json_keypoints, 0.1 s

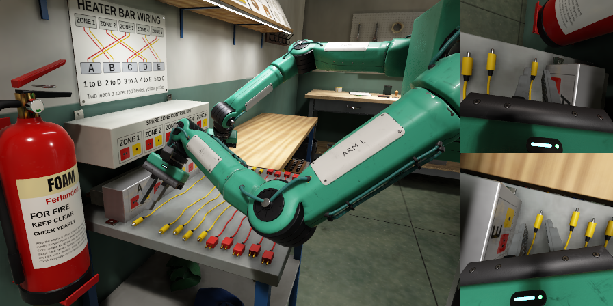R 727 -227 57, 25 -44 -86, -91 -40 -5, 30. L 733 234 60, 34 49 -80, 93 -5 37, 19. Base. Camera 272 812 424, 35 -89 -30, -93 -38 3
{"right": {"points": [697.1, -173.6, 160.6, 749.6, -216.6, 58.4, 703.8, -236.8, 55.8]}, "left": {"points": [692.0, 176.3, 156.3, 751.2, 233.5, 66.9, 714.8, 235.4, 52.6]}, "base": [0.0, 0.0, 0.000]}

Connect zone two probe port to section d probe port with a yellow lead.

{"right": {"points": [698.2, -173.9, 156.6, 750.4, -217.1, 54.4, 704.6, -237.1, 51.7]}, "left": {"points": [693.6, 177.7, 152.6, 752.1, 235.0, 62.8, 715.8, 236.7, 48.6]}, "base": [0.0, -0.1, 0.000]}
